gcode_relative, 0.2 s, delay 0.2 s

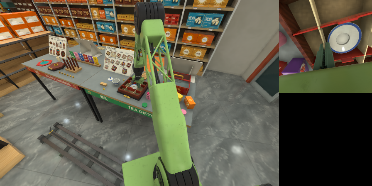R 821 -45 30, 0 0 -100, 69 72 0, 3. Base. Head -16 43. Camera 19 172 746, 70 -20 -69, -28 -96 0

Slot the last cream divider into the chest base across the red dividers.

G91 G1 X0.0 Y0.0 Z0.0 A0.0 B0.0 C0.0 S17.9
